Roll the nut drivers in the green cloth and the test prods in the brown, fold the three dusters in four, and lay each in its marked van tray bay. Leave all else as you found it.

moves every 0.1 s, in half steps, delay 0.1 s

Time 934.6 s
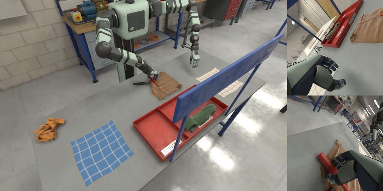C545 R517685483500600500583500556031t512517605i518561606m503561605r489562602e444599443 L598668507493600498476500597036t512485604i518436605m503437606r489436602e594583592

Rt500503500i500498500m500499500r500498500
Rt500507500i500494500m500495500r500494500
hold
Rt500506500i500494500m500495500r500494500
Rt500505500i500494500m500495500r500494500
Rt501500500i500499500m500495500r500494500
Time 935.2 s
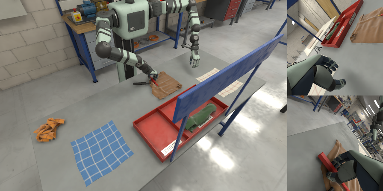C545 R517684483500600500583500556020t512523605i518556606m503557605r489556602e444599443 L598668507493600498476500597036t512485604i518436605m503437606r489436602e594583592

Rm500495500r500494500
Rt501506499i499495499m500499500r500495499
Rt501515496i499491498m501498499
Rt501522493i499487496m501497498r501496499
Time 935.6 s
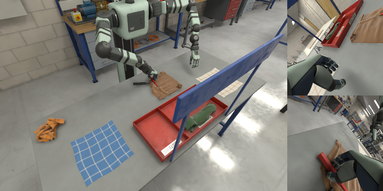C545 R517684483500600500583500556018t513523605i518554606m503553605r489549602e444599443 L598668507493600498476500597036t512485604i518436605m503437606r489436602e594583592

Rt501524492i500486495m500495498
hold
Rt501522492
hold
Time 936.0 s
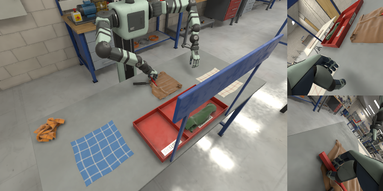C545 R517684483500600500583500556015t514525605i518553606m503552605r490549603e444599443 L598668507493600498476500597036t512485604i518436605m503437606r489436602e594583592

hold
hold
hold
hold
hold
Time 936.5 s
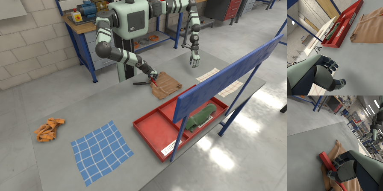C545 R517684483500600500583500556015t514525605i519553606m503552605r490549603e444599443 L598668507493600498476500597036t512485604i518436605m503437606r489436602e594583592

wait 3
R496492501
R498484501500502500500
R498480501
R498482501
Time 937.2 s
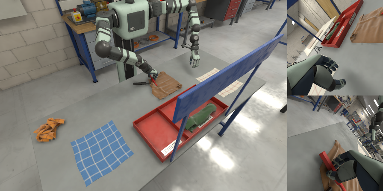C545 R517682483500600500583500556015t514525605i519553606m503552605r490549603e443597442 L598668507493600498476500597036t512485604i518436605m503437606r489436602e594583592

R498482501
R498482501
hold
hold
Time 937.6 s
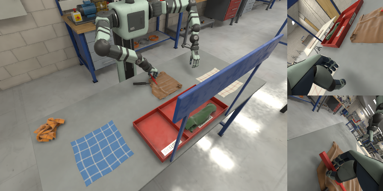C545 R517679483500600500583500556015t514525605i519553606m503552605r490549603e443595442 L598668507493600498476500597036t512485604i518436605m503437606r489436602e594583592

hold
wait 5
R506496500500514500500
R516494499500528500500
R521492500500532500500e508514504
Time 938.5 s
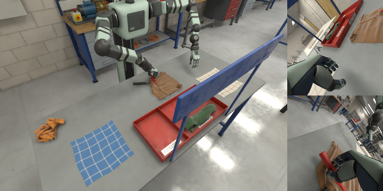C545 R518679483500600500587500549015t514525605i519553606m503552605r490549603e443595442 L598668507493600498476500597036t512485604i518436605m503437606r489436602e594583592

R521492500499530498500
R519494500497532499500
R519492500500532500500
R519492500500532500500
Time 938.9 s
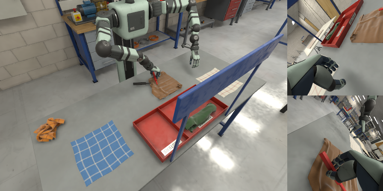C545 R522677482500600500595500530015t514525605i519553606m503552605r490549603e445597442 L598668507493600498476500597036t512485604i518436605m503437606r489436602e594583592

R521494500499532498500
R521494500499532498500
R520492498500530500500
R520494498498530501500
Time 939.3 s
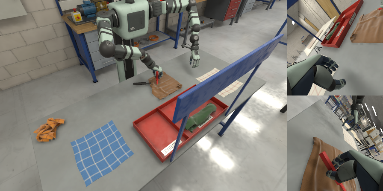C545 R528676482500600500600500503015t514525605i519553606m503552605r490549603e451598444 L598668507493600498476500597036t512485604i518436605m503437606r489436602e594583592

R522498497497530499500e533512512
R523500499499528498500e532514513
R523500499500528500500e536512514
R525498498500528500500
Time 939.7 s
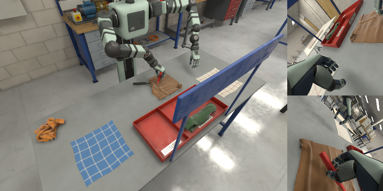C545 R533676482500600500599500484015t514525605i519553606m503552605r490549603e456600446 L598668507493600498476500597036t512485604i518436605m503437606r489436602e594583592

R524500496500528500500
R522498497499528498500
R523500499498528501500
R523500499498528501500
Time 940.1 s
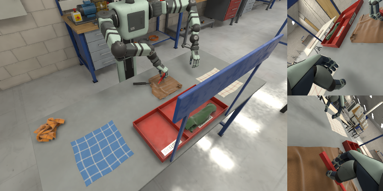C545 R539676481500600500593500463015t514525605i519553606m503552605r490549603e465602449 L598668507493600498476500597036t512485604i518436605m503437606r489436602e594583592

R523500499500528500500
R523498499499528498500
R523498499499528498500
R523498499500528500500e538518534
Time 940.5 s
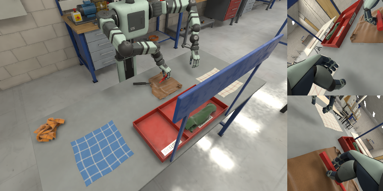C545 R544676481500600500583500444015t514525605i519553606m503552605r490549603e474604455 L598668507493600498476500597036t512485604i518436605m503437606r489436602e594583592

R522500497500526500500
R512500498498516501500
hold
hold
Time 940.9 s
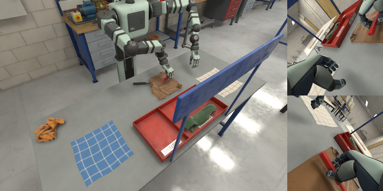C545 R549677480500600500572500430015t514525605i519553606m503552605r490549603e481607461 L598669507493600498476500597036t512485604i518436605m503437606r489436602e594583592

hold
hold
R498500501502500499500
R499502503
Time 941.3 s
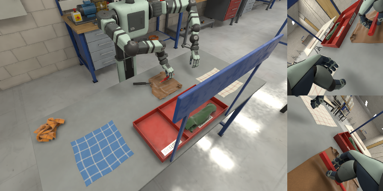C545 R549677480500600500572500430015t514525605i519553606m503552605r490549603e481607461 L598668507493600498476500597036t512485604i518436605m503437606r489436602e594583592

R496510501
R496518501499500498500
R496520501
R498518501
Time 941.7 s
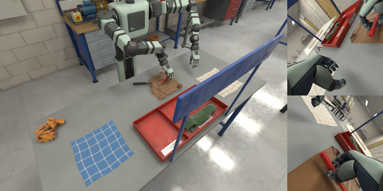C545 R549679480500600500572500430015t514525605i519553606m503552605r490549603e480608461 L598668507493600498476500597036t512485604i518436605m503437606r489436602e594583592

R498510501
hold
R496498501
hold
hold
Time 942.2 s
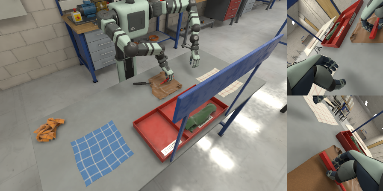C545 R549682480501600500572500430015t514525605i519553606m503552605r490549603e480609462 L598668507493600498476500597036t512485604i518436605m503437606r489436602e594583592

hold
R498500501
R498504501
R496506501
R496506501
R498506501
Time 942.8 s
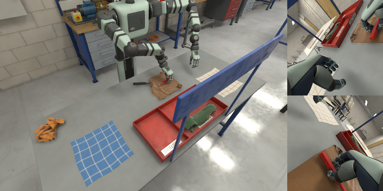C545 R549683480501600500572500430015t514525605i519553606m503552605r490549603e480609462 L598668507493600498476500597036t512485604i518436605m503437606r489436602e594583592

R498506501
R496508501
R496508501
R498506501
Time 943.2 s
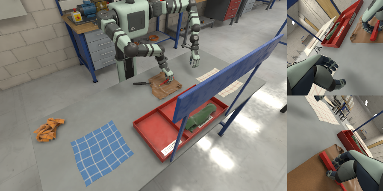C545 R549685480501600500572500430015t514525605i519553606m503552605r490549603e480610462 L598668507493600498476500597036t512485604i518436605m503437606r489436602e594583592

R496508501501500502500
R496498501500500500500
Rt501509496i499494498r500498499
hold
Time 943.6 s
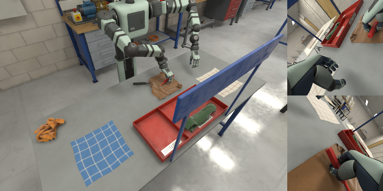C545 R549685480500600500572500430000t513538601i518545603m503548603r490547602e480610462 L598668507493600498476500597036t512485604i518436605m503437606r489436602e594583592

hold
Ri499492498m500499500
Rt502509497
Rt501507498i500494498
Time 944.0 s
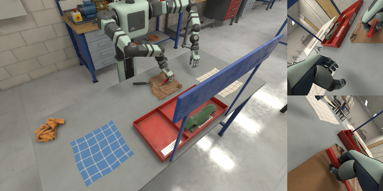C545 R549685480501600500572500430000t513538601i517546604m503547603r490546602e480610462 L598668507493600498476500597036t512485604i518436605m503437606r489436602e594583592

Rt500502499i500498499r500499500
R496496501501500502500t500500499i500500499m500501500r500501500
Ri500501499m500502500
Rt500500499i500501500m500503500r500502500
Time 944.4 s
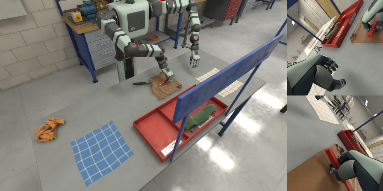C545 R549685480500600500572500430000t513537601i518547604m503547603r490547602e480610462 L598668507493600498476500597036t512485604i518436605m503437606r489436602e594583592

Rt500499500i500502500
Rt500496500i500504500m500504500r500504500
Rt500490502i500508501m500508501r500508500
Rt500487503i500509501m500508501r500508500
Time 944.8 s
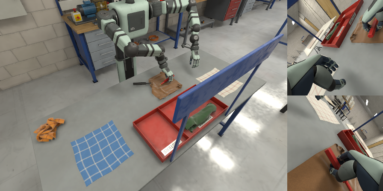C545 R549685480500600500572500430004t513534601i518550604m503551603r490550602e480610462 L598668507493600498476500597036t512485604i518436605m503437606r489436602e594583592

Rt500488503i500507501m500506501r500508500
Rt500492502i500504501m500504501r500505500
Rt500495501i500502500
hold
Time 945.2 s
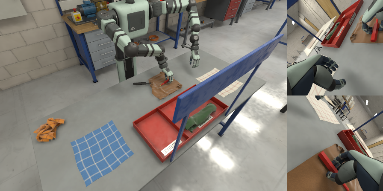C545 R549685480500600500572500430024t512522604i518558605m503558605r490559602e480610462 L598668507493600498476500597036t512485604i518436605m503437606r489436602e594583592

Ri500501500
hold
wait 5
R497484499499500498500
R497470499
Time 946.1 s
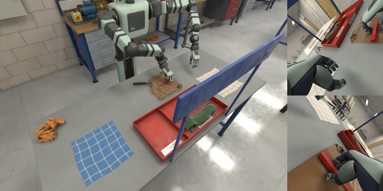C545 R549685480500600500572500430028t512519604i518560605m503560605r490560602e480610462 L598668507493600498476500597036t512485604i518436605m503437606r489436602e594583592

R498464501499500498500
R498468501
R498480501
hold
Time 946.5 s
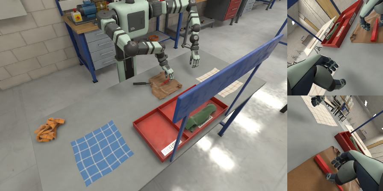C545 R549678480501600500572499430028t512519604i518560605m503560605r490560602e481607461 L598668507493600498476500597036t512485604i518436605m503437606r489436602e594583592

R496498501
hold
R494498500500502500500t500498500i500502500m500502500r500502500 L493498498
R473492494500508500500t500496500i500504500m500504500r500504500 L476498491500496500500
R450488487500516500500r500504500e491486486 L456500481500490500500
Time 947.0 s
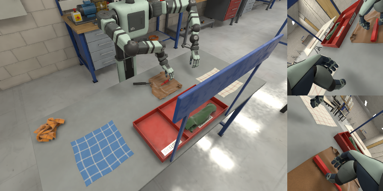C545 R548677480500600500571500429029t512519604i518561605m503561605r490561602e480607461 L597668507493600498475500597036t512485604i518436605m503437606r489436602e594583591

R440486484499518498500e494470483 L448500475499488498500
R438486482500520500500e502458487 L447500473499488498500
R438486484501520502500e507448489 L448502475501488497500
R441486486500518500500e509440495 L448502477502488499500
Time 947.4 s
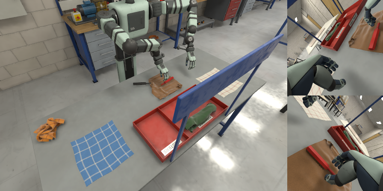C545 R536675476501600500560499420035t512516604i518564605m503563605r490564602e480598458 L587669501494600498467500594036t512485604i518436605m503437606r489436602e595582583

R441486486500520500500e511436496 L448500475500488500500
R441486486501520502500e511440501 L448502475499490498500
R439494488501518502500e509450503 L447506473501492497500
R441502494500516500500e514460510 L446508471501492497500
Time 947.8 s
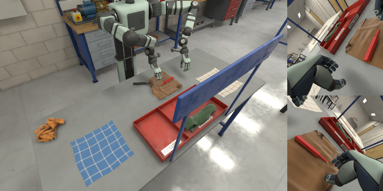C545 R523672472500600500548500413035t512516604i518564605m503564605r490564602e482585458 L576670496496600498459500591036t512485604i518436605m503437606r489436602e596582570

R440506496500516500500e519468515 L446510469501492497500
R440506496500516500500e518470517 L446512471501492497500
R442508498500516500500e519468521 L447512473501492497500
R442508498500516500500e523474526 L445512474501492497500
